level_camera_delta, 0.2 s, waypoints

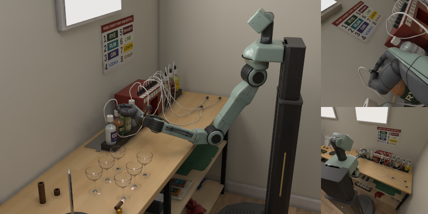R -245 913 2305, -99 -15 -3, -4 1 100, 1, tips 25 42 130, 24 70 132, 8 54 76, -13 52 67. Base. Camera 1125, 0 37 93, 100 0 0

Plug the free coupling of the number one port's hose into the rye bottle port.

R500498500500500500501t501499500i500501500m500500500r500499500 B500500500
